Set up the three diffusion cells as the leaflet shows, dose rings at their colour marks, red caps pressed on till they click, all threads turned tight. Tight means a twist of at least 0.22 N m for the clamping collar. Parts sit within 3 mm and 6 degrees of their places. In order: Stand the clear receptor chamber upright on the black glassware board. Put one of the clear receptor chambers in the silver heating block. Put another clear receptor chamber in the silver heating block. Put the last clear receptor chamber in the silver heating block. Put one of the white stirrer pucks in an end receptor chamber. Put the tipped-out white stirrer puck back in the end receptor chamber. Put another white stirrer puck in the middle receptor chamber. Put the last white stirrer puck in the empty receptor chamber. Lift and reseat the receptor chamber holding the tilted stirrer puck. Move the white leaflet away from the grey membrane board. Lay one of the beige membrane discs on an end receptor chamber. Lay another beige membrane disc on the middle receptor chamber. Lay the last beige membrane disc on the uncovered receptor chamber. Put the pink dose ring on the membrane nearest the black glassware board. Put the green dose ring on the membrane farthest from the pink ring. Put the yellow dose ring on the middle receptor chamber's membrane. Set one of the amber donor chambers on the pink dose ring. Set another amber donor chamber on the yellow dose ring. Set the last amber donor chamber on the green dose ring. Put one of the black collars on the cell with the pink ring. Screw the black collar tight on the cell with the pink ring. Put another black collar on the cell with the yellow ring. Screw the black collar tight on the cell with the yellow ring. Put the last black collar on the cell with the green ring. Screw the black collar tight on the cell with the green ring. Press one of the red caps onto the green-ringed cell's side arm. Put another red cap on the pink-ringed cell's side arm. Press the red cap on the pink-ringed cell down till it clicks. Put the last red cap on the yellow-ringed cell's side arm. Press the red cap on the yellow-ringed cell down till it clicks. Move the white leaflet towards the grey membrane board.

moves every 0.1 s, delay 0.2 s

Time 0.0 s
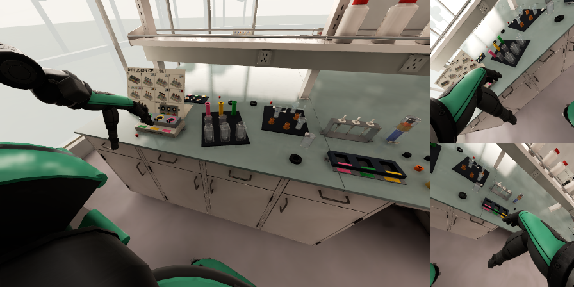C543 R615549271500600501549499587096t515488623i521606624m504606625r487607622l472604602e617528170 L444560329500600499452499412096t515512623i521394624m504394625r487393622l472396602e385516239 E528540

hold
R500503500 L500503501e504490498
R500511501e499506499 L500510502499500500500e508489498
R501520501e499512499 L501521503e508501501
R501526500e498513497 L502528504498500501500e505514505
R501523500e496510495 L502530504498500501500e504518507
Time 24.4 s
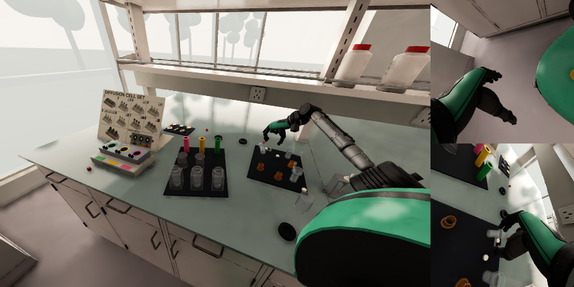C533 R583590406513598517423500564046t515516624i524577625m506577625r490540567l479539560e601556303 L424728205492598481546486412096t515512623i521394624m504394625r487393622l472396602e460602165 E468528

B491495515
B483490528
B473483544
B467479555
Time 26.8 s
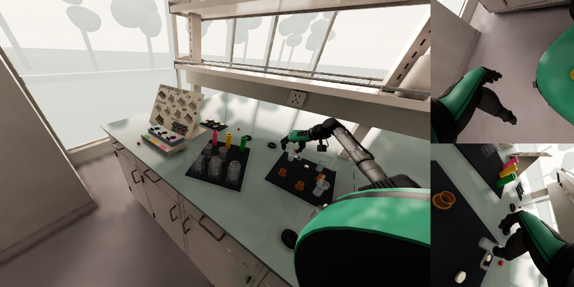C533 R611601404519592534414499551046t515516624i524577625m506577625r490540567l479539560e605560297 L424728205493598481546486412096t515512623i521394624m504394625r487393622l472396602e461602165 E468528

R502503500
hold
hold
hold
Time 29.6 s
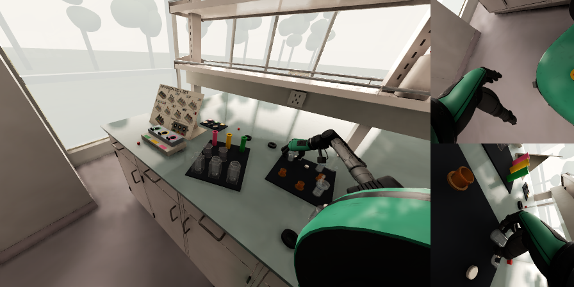C533 R614613404520591538411500546036t515521624i524572626m506572625r490540567l479539560e601564299 L424728205493598481546486412096t515512623i521394624m504394625r487393622l472396602e461602165 E468528

Rt500506498i499496499m500497499r500500499l500500499
Rt501514496i499492498m499493497r500500497l501500497
Rt502521494i499490497m499491496
R500497500t502519495r500500497l501501497
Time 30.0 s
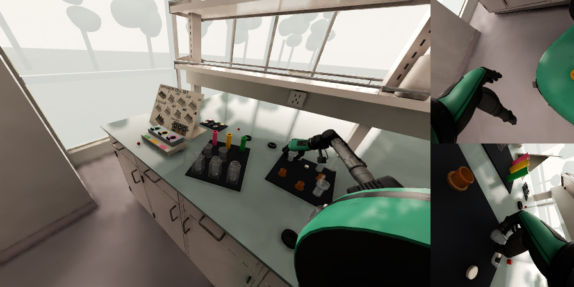C533 R614613404520591538411500546027t515525625i524567626m507566625r490540566l479539560e601564299 L424728205493598481546486412096t515512623i521394624m504394625r487393622l472396602e461602165 E468528

R500492500t502519495i499489497m500491497r500500497l501500497
R500486499499502500500r500500497l500500498
R499483498499506500500r500500497l500500498
R497485497500510500500
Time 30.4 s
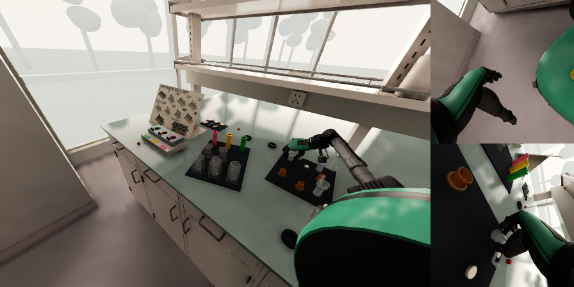C533 R614611404520591538411500546024t515527624i524566625m506565625r490540562l479540556e601564299 L424728205493598481546486412096t515512623i521394624m504394625r487393622l472396602e461602165 E468528

R495490495500515500500t502520494i498490497r500500497l500501498
R494494494500518501500
R494496494500520500500
R494498494500520500500r499501499l500501498
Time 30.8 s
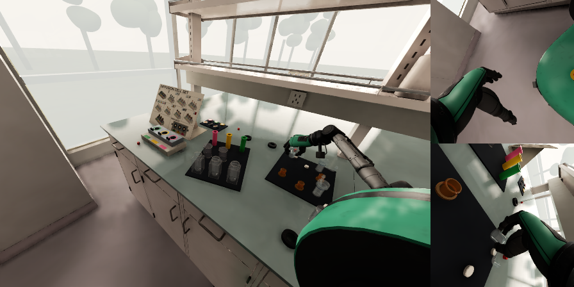C533 R613606403525591534419500558024t515526624i524566625m506565625r490540559l479540553e606564294 L424728205493598481546486412096t515512623i521394624m504394625r487393622l472396602e461602165 E468528

R493498495500520500500
R493498495500520500500
R494498495500520500500r500501499
R494499494500520500500
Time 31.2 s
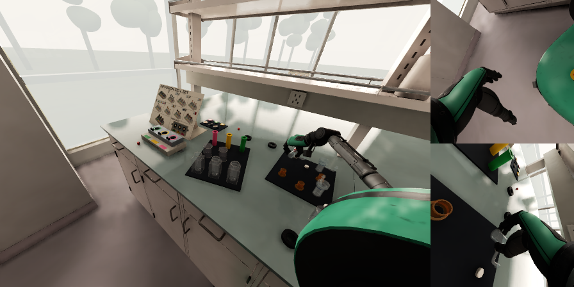C533 R611605400533591525438500579024t515527624i524566625m506565625r490541557l478541551e609566287 L424728205493598481546486412096t515512623i521394624m504394625r487393622l472396602e461602165 E468528

R494499494500520500500
R494499494500520500500r500502499l500501500e500500500
R494498495500520500500e500497503
R494499495500520500500
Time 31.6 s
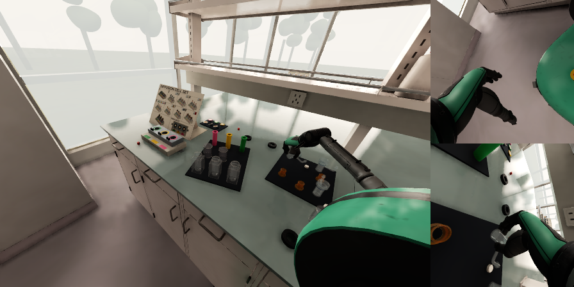C533 R609604398539591515463500593024t515527624i524566625m506565625r490542556l478541551e609567285 L424728205493598481546486412096t515512623i521394624m504394625r487393622l472396602e461602165 E468528

R494498495500520500500
R494499495499519500500
R495499495499519500500
R495500495500520500500
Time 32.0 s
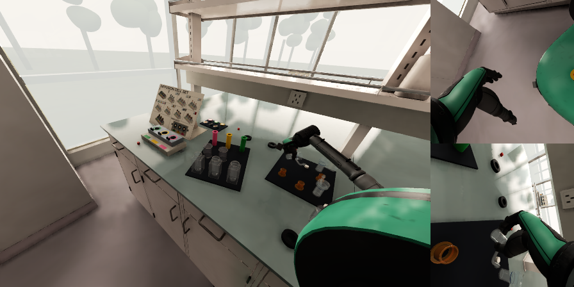C533 R606604395542591502495500600024t515527624i524566625m506565625r490543556l478542551e608566288 L424728205493598481546486412096t515512623i521394624m504394625r487393622l472396602e461602165 E468528

R495500495500520500500
R496504495500517500500
R497510496499513500500
R498514498499508500500
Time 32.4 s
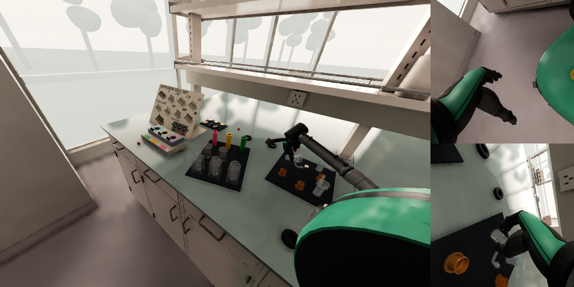C533 R604604392541591491523500597024t515527624i524566625m506565625r490543556l478542551e606566292 L424728205493598481546486412096t515512623i521394624m504394625r487393622l472396602e461602165 E468528

R499513500
R499510499
R500505499
R500501500
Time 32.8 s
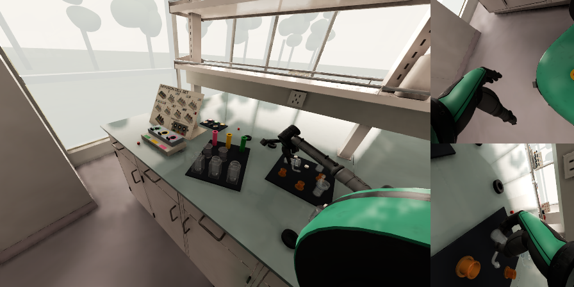C533 R604609391540591486532501595024t515527624i524566625m506565625r490543556l478542551e604567294 L424728205493598481546486412096t515512623i521394624m504394625r487393622l472396602e461602165 E468528

hold
hold
R500500500
hold
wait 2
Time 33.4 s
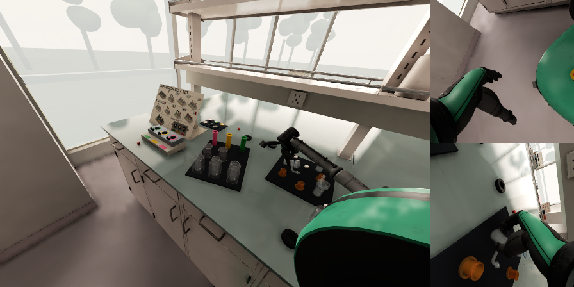C533 R604610391540591486532500595024t515527624i524566625m506565625r490543556l478542551e604568294 L424728205493598481546486412096t515512623i521394624m504394625r487393622l472396602e461602165 E468528

R500500500
R500501500
R499503500
R499503500
R500503500
R500503499
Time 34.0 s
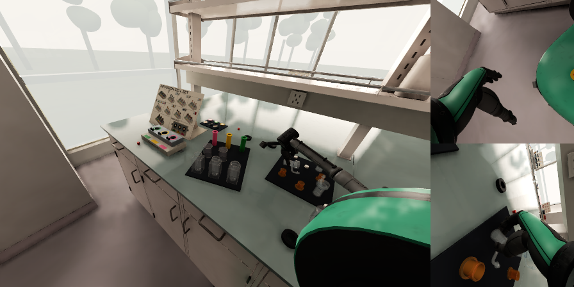C533 R604611391540591486532500595024t515527624i524566625m506565625r490543556l478542551e603568293 L424728205493598481546486412096t515512623i521394624m504394625r487393622l472396602e461602165 E468528

R500504499
R500504500
R500503500
R500499500
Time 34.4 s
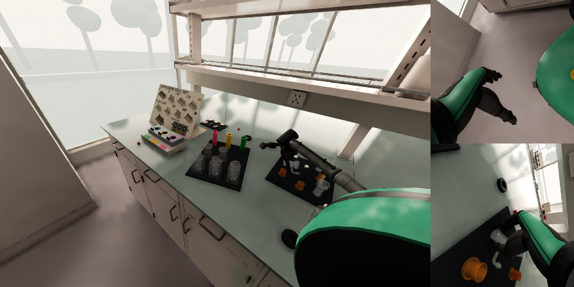C533 R604613391540591486532500595024t515527624i524566625m506565625r490543556l478542551e603569294 L424728205493598481546486412096t515512623i521394624m504394625r487393622l472396602e461602165 E468528

hold
hold
hold
hold
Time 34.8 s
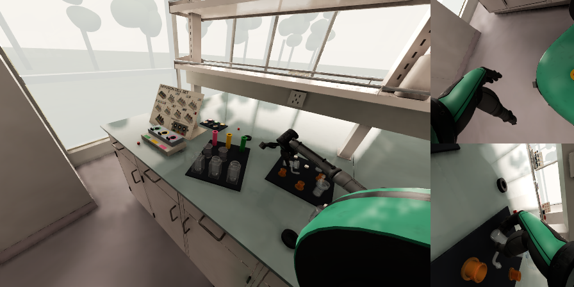C533 R604612391540591486532500595024t515527624i524566625m506565625r490543556l478542551e603568293 L424728205493598481546486412096t515512623i521394624m504394625r487393622l472396602e461602165 E468528

hold
Rt502511497i499494498m500495498
Rt500501500i500499500m500499500
Rt500499500i500501500m500501500
